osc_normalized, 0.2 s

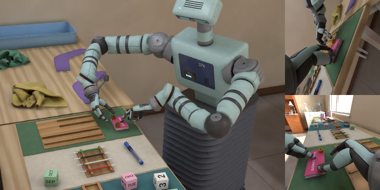R 510 -165 37, -33 60 -73, 87 49 1, 33, tips 26 2 104, 13 60 106, 5 36 62. L 449 -73 13, 37 -4 -93, -61 74 -27, 0, tips 28 -65 79, 24 -90 102, 5 -34 53. Base. Camera 1491 948 868, -66 -61 -44, -70 72 4

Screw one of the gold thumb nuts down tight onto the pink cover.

[0.004, 0.022, 0.045, -0.062, -0.091, 0.124, 0.44, -0.073, 0.080, 0.007, 0.000, 0.000, 0.000, 0.000, 0.000, 0.000, 0.000, 0.002, 0.000, 0.000, 0.000, 0.000, 1.00, 0.000, 0.000, 0.000, 0.003, -0.012, 0.005, 0.000, 0.000, 0.000, 0.000, 0.000, 0.000]
